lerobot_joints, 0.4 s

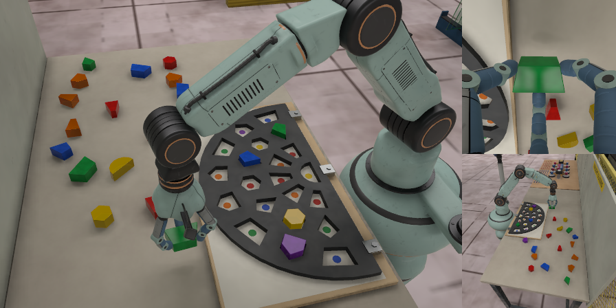R joints -12 31 84 -1 60 38, 543 112 86, 0 0 -100, 90 -43 0, 46, tips 0 -35 146, 30 18 147, -19 11 146. Torso joints 308. Base. Camera 576 585 742, -19 -70 -69, -97 24 2
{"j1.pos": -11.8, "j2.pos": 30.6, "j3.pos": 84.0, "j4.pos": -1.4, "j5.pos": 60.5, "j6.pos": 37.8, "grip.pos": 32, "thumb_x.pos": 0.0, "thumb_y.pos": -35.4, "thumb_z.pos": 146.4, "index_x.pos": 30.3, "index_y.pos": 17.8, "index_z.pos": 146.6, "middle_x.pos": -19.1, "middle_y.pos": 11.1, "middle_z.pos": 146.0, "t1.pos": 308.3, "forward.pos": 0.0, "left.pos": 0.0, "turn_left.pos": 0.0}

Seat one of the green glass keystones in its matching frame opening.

{"j1.pos": -12.4, "j2.pos": 24.3, "j3.pos": 94.5, "j4.pos": -1.5, "j5.pos": 56.8, "j6.pos": 2.0, "grip.pos": 22, "thumb_x.pos": 0.0, "thumb_y.pos": -26.8, "thumb_z.pos": 144.0, "index_x.pos": 18.6, "index_y.pos": 11.0, "index_z.pos": 143.1, "middle_x.pos": -9.1, "middle_y.pos": 5.7, "middle_z.pos": 141.2, "t1.pos": 308.3, "forward.pos": -0.2, "left.pos": -0.1, "turn_left.pos": 0.0}
